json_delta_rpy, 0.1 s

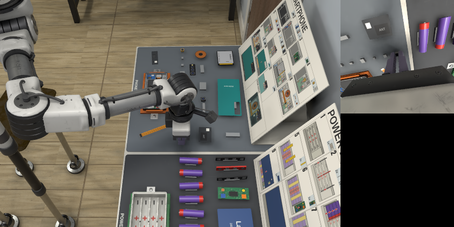R 705 -217 22, -1 0 -100, -3 -100 0, 9. Base. Camera 705 -830 936, -3 61 -79, 100 0 -4

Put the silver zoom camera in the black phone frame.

{"arm": {"position": {"x": -1.2, "y": 2.8, "z": 6.0}, "grip": 0.06}}
